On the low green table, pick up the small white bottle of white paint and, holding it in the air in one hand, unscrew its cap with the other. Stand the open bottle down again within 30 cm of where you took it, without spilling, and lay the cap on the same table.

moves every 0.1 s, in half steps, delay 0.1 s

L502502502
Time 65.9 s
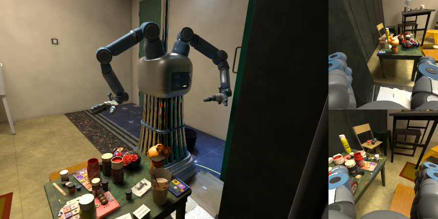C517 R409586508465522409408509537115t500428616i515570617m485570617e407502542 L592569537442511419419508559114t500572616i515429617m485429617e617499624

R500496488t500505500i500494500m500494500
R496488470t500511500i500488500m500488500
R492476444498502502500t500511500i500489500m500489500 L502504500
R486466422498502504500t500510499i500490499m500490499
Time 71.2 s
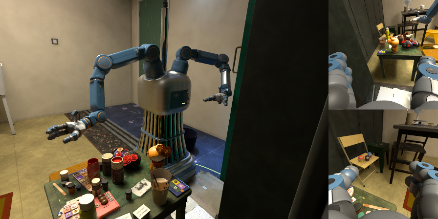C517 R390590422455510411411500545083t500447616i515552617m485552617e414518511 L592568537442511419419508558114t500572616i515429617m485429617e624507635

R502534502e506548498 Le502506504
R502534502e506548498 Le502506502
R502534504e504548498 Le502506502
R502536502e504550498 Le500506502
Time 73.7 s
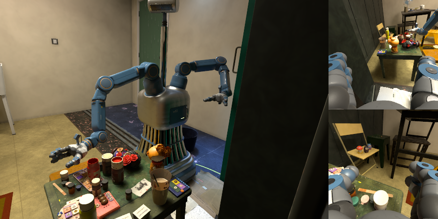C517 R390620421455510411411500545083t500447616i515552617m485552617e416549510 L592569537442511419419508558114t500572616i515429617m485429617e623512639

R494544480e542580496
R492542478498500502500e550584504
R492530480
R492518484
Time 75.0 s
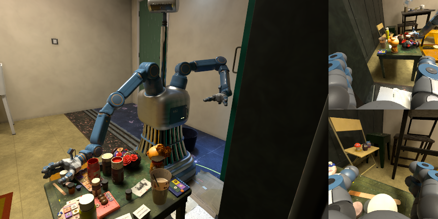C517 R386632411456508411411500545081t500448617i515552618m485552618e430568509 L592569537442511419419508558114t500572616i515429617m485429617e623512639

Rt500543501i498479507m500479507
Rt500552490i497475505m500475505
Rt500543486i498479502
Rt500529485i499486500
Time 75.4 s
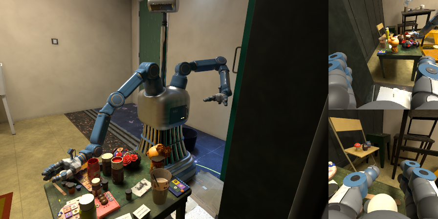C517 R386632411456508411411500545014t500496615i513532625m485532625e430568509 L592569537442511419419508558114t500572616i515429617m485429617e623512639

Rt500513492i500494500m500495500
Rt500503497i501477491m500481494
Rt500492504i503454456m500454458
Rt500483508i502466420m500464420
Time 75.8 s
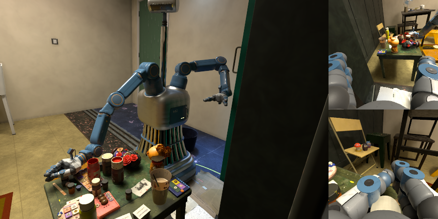C517 R386632411456508411411500545000t500505610i515510618m484510619e430568509 L592569537442511419419508558114t500572616i515429617m485429617e623512639

Rt500476509i500494415m501492414
Rt500480506m504513431
Rt500487503
Rm503522450
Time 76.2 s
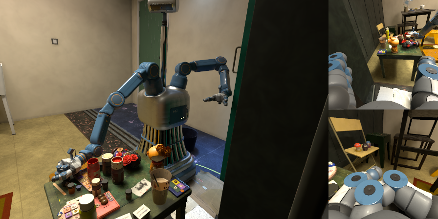C517 R386632411456508411411500545000t500483618i515488551m483487581e430568509 L592569537442511419419508558114t500572616i515429617m485429617e623512639

Rt500496501m502526448
Rm502530448
R504492506m502533449 L500504500500500502500
R506476506m502535448 L492506494506498510500
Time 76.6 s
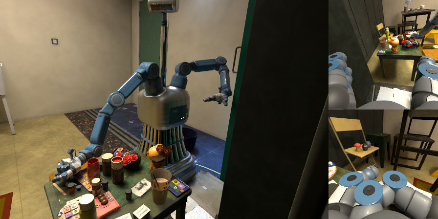C517 R386632412456508411410500545000t500480619i515488551m483487580e430568509 L592569537442511419419507558114t500572616i515429617m485429617e623512639

R508454508m501536448 L482508488512496518500
R516430510500500500500 L472512484518494528500
R528416514 L466516480524494536500
R544408518500494500500 L460516478528492544500
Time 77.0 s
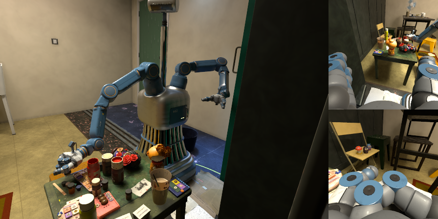C517 R389618413455509411411500545000t500480619i515488551m483487580e418551509 L586571533443511418418483555114t500572616i515429617m485429617e624514636

R562406522500486500500 L456516474532490552500
R576410526498478498500m500536448e468414514 L456518472536490556500
R586418528498470498500e474426518 L458518472536492556500
R592426527498464498500e480434518 L460516474534490556500
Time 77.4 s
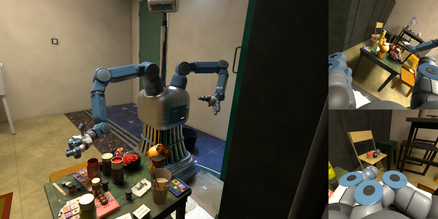C517 R404599419469509405405501531000t500480619i515488551m484487580e410529513 L576574527445509417431439539114t500572616i515429617m485429617e625520629

R598434529496462498500 L462514476534490556500
R602440531496460498500m499536448 L464514476534492556500
R604448533496458498500 L464514474534492556500
R608454535496454498500e498462510 L464514474534490556500
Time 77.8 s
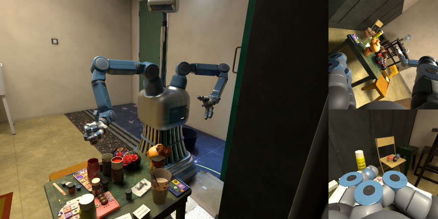C517 R426586426498507400400503503000t500480619i515488551m484487580e409515516 L567577521447508416463408514114t500572616i515429617m485429617e626527623

R610458535496454498500e502470504 L464514474532490558500
R610462535496454498500e502474504 L466514474532492558500
R612466535496452498500 L468516474532492556500
R612470539498452498500 L468514474532492558500
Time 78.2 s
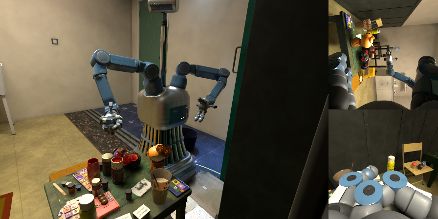C517 R449578433531505405405504469000t500480619i515488551m484487580e409507517 L558580515449507414505401488114t500572616i515429617m485429617e625537618

R614472539498450498500 L468512474530492558500
R612476541496450498500 L468514472530492558500
R612478541496452496500e514500480 L466514470532492558500e482550460
R614480543496452496500e516502478 L466514470532492558500
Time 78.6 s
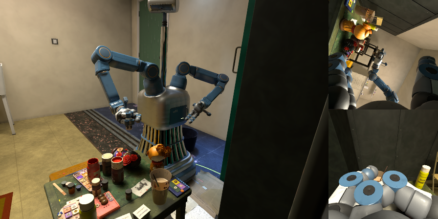C517 R473572442562502422422505438000t500480619i515488551m484487580e413503513 L550582508451506413548419468114t500572616i515429617m485429617e622549613

R614484545496454498500e522502472 L466514468530492558500
R612488547498454498500e526506468 L466514466528494560500
R610488549498456498500 L464512464528494560500
R610490553496458498500m498536448 L462512460528492560500
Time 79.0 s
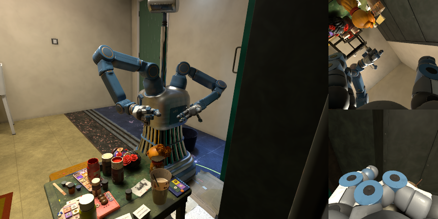C517 R497568452585499447447504415000t500480619i515488551m484487580e419503507 L542584501454504412579457456114t500572616i515429617m485429617e616561607

R608492555496460498500 L458512456528494558500
R604496559498462498500 L454512446522496546500
R602498565498464498500 L450510436514496530500e461504404
R594502569498470498500 L452508434508498514500e463478390
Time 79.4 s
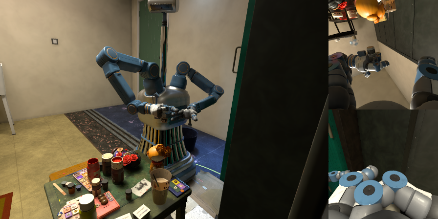C517 R520567465596496473473503404000t500480619i515488551m484487580e427506498 L531586488456504411589494455114t500572616i515429617m485429617e608568593

R582506572498478498500 L458504438e467460392
R562508566500488500500 L470500450e469458408
R540508550 L480500462e474468432
R520504530 L486500472e476478450
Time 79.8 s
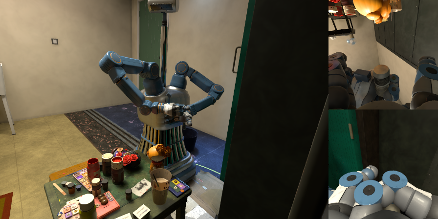C517 R534568478599496484484503401000t500480619i515488551m484487580e431512494 L523586477456504411589496455114t500572616i515429617m485429617e603561577

R508502512 L488500478e478482458
L490500480e478482460
L492500480e478482462
L496500486e482484470
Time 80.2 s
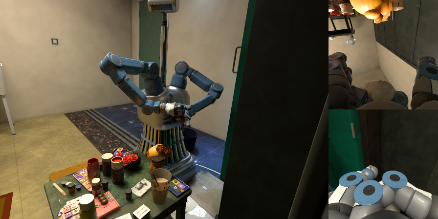C517 R535568479599496483484503401000t500480619i515488551m484487580e431513494 L521586472456504410589496455114t500572616i515429617m485429617e600558571

Le488492480
hold
hold
hold
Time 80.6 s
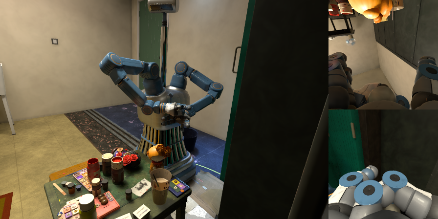C517 R535568479599496484484503401000t500480619i515488551m484487580e431512494 L521586471456504410589496456114t500572616i515429617m485429617e600558570

Rm498536448
hold
L502504502
hold
L502504502
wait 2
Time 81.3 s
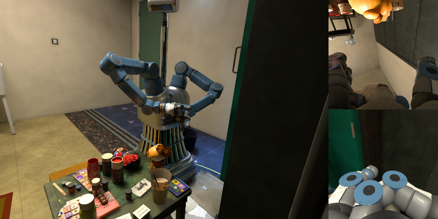C517 R535568479599496484484503401000t500480619i515488551m484487580e431512494 L521586471456504410589496455114t500572616i515429617m485429617e600558570

Lt500498501i500501501m500501501
Lt500486506i499509504m500509504
Lt500461508i498525508m500525508
Lt500438501i497535507m500535507
Lt500430485i498535504m499535504
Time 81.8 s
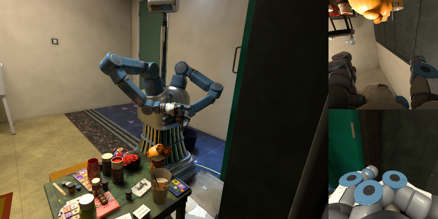C517 R535568479599496484484503401000t500480619i515488551m484487580e431512494 L521586471456504410589496455072t500541624i514446624m485446624e600558570

Li499530500m499530500
hold
Lt500492495i500508499m500507499
Lt500504502i501530486m500527489
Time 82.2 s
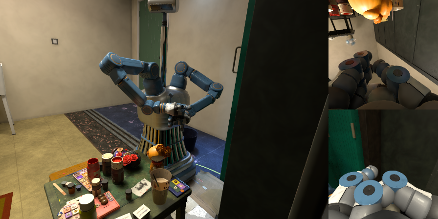C517 R535568479599496484484503401000t500480619i515488551m484487580e431512494 L521586471456504410589496455000t500493609i513473624m484473624e600558570

Lt500514508i503546448m500547450
Lt500520508i502528416m501530416
Lt500521507i499505417m502502417
Lt500516504i496484440m504483439
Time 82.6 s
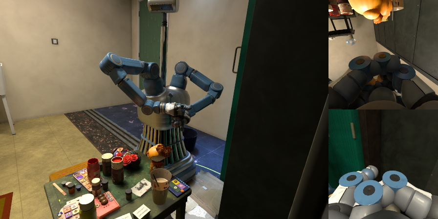C517 R535568479599496484484503401000t500480619i515488551m485487580e432513494 L520586471456504411589496455000t500509617i516516564m483514578e600558570

R500500500498500500500 Lt500509502m503480454
R500500500 Lm502477453
Lt500503500i499485483m502473452
R500502500498498500500m499536448 Lt500502500m502469452
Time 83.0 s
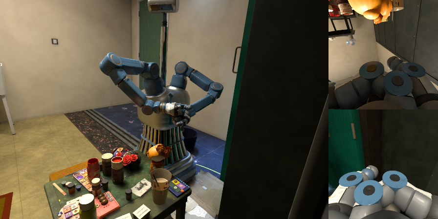C517 R535568480599495484484503401000t500480619i515488551m485487580e431513494 L520586471455505411589496455000t500518619i515512551m483514577e600557570

R500502504498488500500 Lm502466453
R500502508498478502500 Lm501464452
R500500510498470502500m499536448 Lm501463451
R498500512498464500500
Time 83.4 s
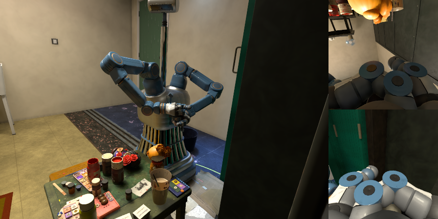C517 R535568481600495497497502400000t500480619i515488551m484488580e434511492 L521586471457505410590496456000t500520619i515512551m483514576e600557569

R498500514498460500500
R496500514496456502500
R496500514496456502500 Lm500462452
R494500514496456502500
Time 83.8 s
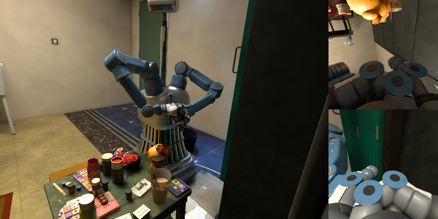C517 R535568484597494524524501403000t500480619i515488551m485488580e441508489 L521586470457505410590497457000t500520619i515512551m483514576e599557569

R494502512496456502500
R494502510498462502500 L502502506
R496500506498476502500 Lm499463452
hold
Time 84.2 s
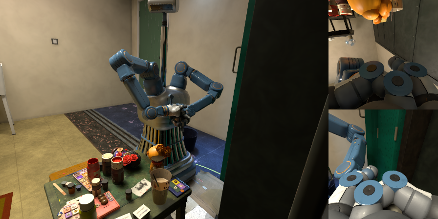C517 R534568487588494546546500411000t500480619i515488551m485488580e448508486 L521586471456505410590497456000t500520619i515512551m484514576e600557569

hold
hold
Rt500499500i499515484m501516453
Rt500490503i500502497m500506465
Rt500472504i501498529m500497495
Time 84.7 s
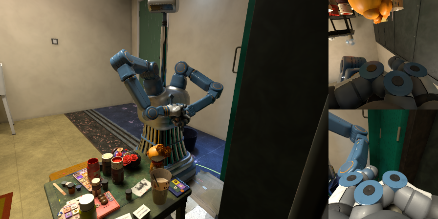C517 R534568487588494547547500412000t500479619i515488551m484488580e449508486 L521586471456505410590497456000t500520619i515512551m484514576e600557570

Rt500460500i501520560m501515528
Rt500460495i500563567m501554541
Rt500470492i499582546m501579530 Lm498463452
hold
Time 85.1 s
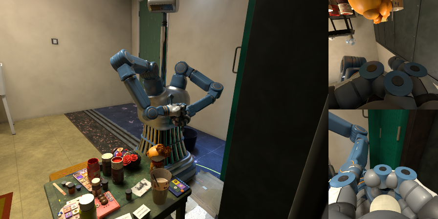C517 R533568486588495547547500412046t500440621i516509613m484510614e449508486 L521586471455504411589497455000t500520619i515512551m484514576e600558570

hold
R502502502i500523494m500523494
R500498502t500501500i500507496m500506496
R498488500t500510500i500497497m500495498
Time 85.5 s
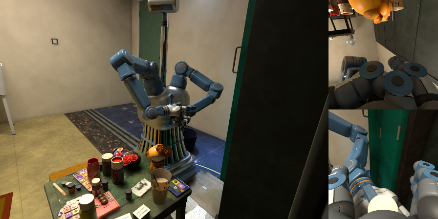C517 R533568486588495547547499412115t500429616i515565619m485566619e449507486 L521586471456504411589496455000t500520619i515512551m484514576e600558570

R496476498502500504500t500513500i500492498m500490499
R494468498506500520500t500511500i500491499m500490500
R492464498512502536500t500510499i500490499m500489499
R492464498518504548500t500511500i500489500m500489500
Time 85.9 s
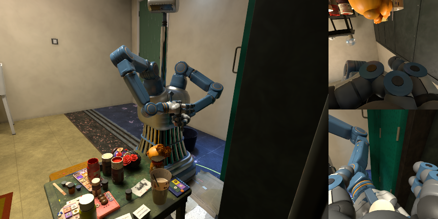C517 R532562485588502547547507412093t500441616i515557617m485557618e450495490 L521586471456504411589496455000t500520619i515512551m484514576e600558570

R492466496522506556500t500511500i500488500m500489500
R492468496522510560500t500512500i500488500m500488500
R492470498522514560500t500511500i500488500m500488500
R492472498520518560500t500511500i500488500m500488500
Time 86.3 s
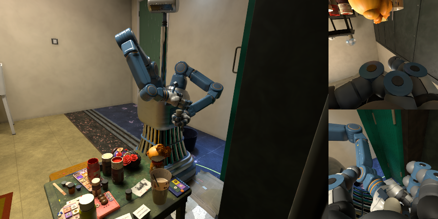C517 R530555484584532544531539413068t500453616i515544617m485544618e456474500 L521586471456504410589496455000t500520619i515512551m484514576e600558570

R492474498518522560500t500512500i500488500m500488500
R492476496518526558500t500510500i500492500m500492500
R490480494516530556500t500505499i500496499m500495499
R486490492512532556500t500503500i500497500m500497500
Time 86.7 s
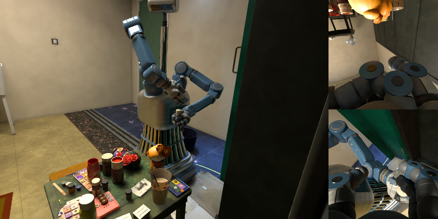C517 R528549483571560537494557418045t500465616i515533617m485533618e462460512 L521586471456504410589496455000t500520619i515512551m484514576e600558570

R486502494510534554500t500504499i500498499m500497499
R490516496510538552500t500509497i500493498m500493498
R494526498506542552500t500502500i500497500m500498500
R498528500502544550500t500503499i500497500m500497500
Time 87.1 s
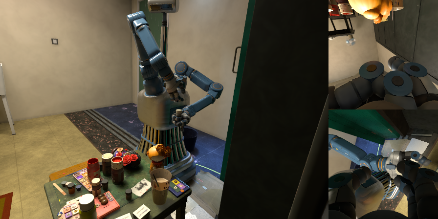C517 R525550481550582526451552430035t500471615i515529616m485528616e466455518 L521586471456504410589496455000t500520619i515512551m484514576e600558570

R500530502500546548500t500498501i500502501m500502501
R502532502496548546500i500501501m500501501
R502534502492548546500
R502536502490550544500
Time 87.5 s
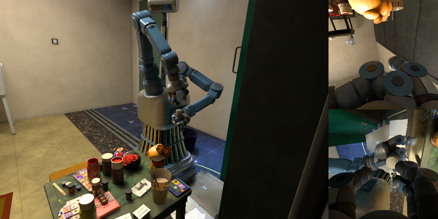C517 R525557481525596512416528453036t500470615i515529617m485529617e474454519 L521586471456504410589496455000t500520619i515512551m484514576e600558570

R504538502488544536500
R504540502492526520500
R502538504
R500530504500502502500
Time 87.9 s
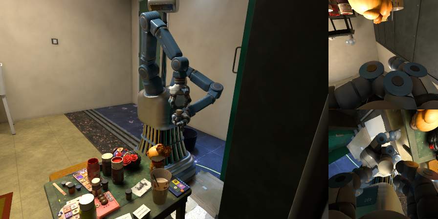C517 R525565481506600502403506475037t500470615i515529618m485529618e484455517 L521586471456504410589496456000t500520619i515512551m484514576e600558570

R502522504t500503501i500496500m500495500
R504520504t500504501i500495500m500494500
R502518502t500505500i500494500m500494500
Rt500506500i500494500m500494500
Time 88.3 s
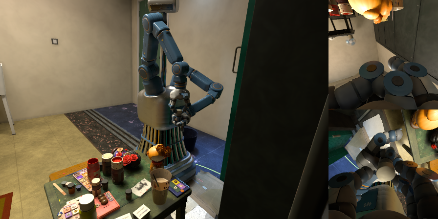C517 R525570482505600502403506475031t500472616i515527618m485526618e487457516 L521586471456504410589496455000t500520619i515512551m484514576e600558570

Rt500506500i500494500m500499500
R502502502t500505500i500499500
Rt500504498i500496498m500495498
Rt500508495i500492496m500490496
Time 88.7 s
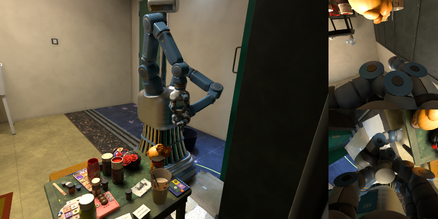C517 R525570482505600502403506475024t500477616i515524618m484523618e487457515 L521586471456504410589496455000t500520619i515512551m484514576e600558570

Rt500510494i500489495m501488495
Rt500509495
hold
Rt500510495
Ri499490496
hold
Rm502489495
R502500502498492500500t500511494i498489495
